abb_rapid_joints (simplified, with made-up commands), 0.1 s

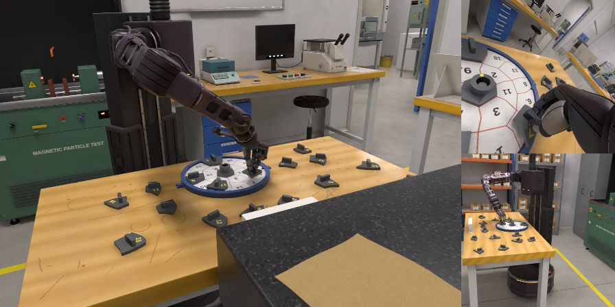R joints 86 31 -124 105 93 -21 -25, 398 2 65, 0 0 -100, 0 100 0, 6, tips 13 29 104, 20 48 105, 6 47 105, -9 36 47, -18 35 43. Torso joints 699. Base. Camera 941 -823 497, -56 74 -36, 80 60 -3
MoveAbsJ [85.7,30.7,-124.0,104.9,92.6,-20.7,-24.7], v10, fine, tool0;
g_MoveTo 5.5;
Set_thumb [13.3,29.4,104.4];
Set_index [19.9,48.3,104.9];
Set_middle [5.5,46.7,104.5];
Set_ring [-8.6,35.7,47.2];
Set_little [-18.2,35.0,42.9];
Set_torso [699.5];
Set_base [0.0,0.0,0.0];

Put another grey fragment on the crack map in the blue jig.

MoveAbsJ [85.8,30.7,-124.1,105.1,92.3,-20.6,-24.4], v10, fine, tool0;
g_MoveTo 0.0;
Set_thumb [13.5,41.7,100.3];
Set_index [19.2,44.1,103.7];
Set_middle [4.7,38.6,100.3];
Set_ring [-8.7,36.0,47.1];
Set_little [-17.8,35.0,42.8];
Set_base [0.1,0.0,0.0];
